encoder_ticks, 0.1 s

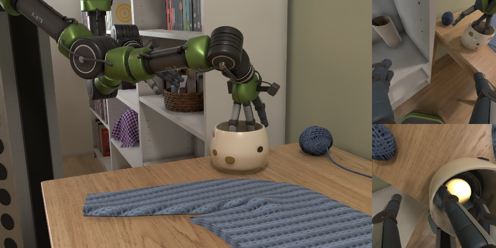R joints 2 48 52 48 -88 100, 762 -140 67, 8 14 -99, -16 -98 -15, 103, tips 0 -75 145, 12 13 157, -12 76 144. L joints -38 -8 138 4 -70 115, 473 -1 149, 76 7 -65, 9 -100 0, 126, tips 0 87 139, 12 -85 140, -12 -85 140. Torso joints 501. Camera 1055 -1156 350, -41 88 -24, 91 41 -3
2067,2598,2635,2589,1047,3188,103,0,-75,145,12,13,157,-12,76,144,1615,1960,3619,2093,1249,3356,126,0,87,139,12,-85,140,-12,-85,140,501

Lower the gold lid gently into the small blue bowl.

2068,2606,2592,2598,1063,3168,103,0,-75,145,12,18,157,-12,72,146,1615,1960,3620,2093,1249,3356,126,0,87,138,12,-86,140,-12,-85,139,501
